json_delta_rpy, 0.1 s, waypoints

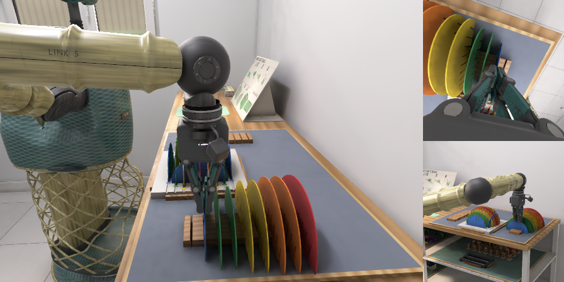R 672 -506 93, 0 0 -100, -96 -29 0, 2. Camera 781 -879 364, -22 90 -38, 97 24 -1

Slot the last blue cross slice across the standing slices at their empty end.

{"arm": {"position": {"x": -1.0, "y": 4.0, "z": 38.6}, "rotation": {"roll": -0.1, "pitch": -0.2, "yaw": 0.6}, "grip": 0.00}}
